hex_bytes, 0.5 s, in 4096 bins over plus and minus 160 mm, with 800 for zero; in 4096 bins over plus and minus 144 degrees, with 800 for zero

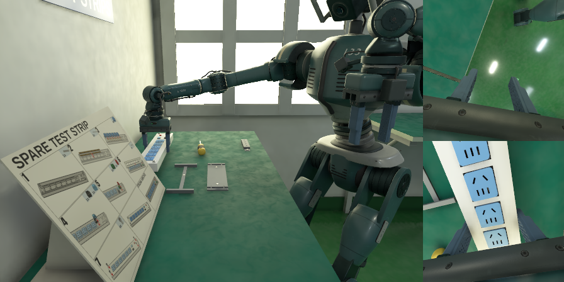R -210 343 1005, 1 100 -1, -100 1 1, 72. L 309 153 519, 1 100 1, 98 -1 21, 56. Base. Camera 402, 0 30 96, 100 0 0

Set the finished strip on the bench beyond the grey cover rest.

7FF862A008008008007038008008008008008007DE800800800
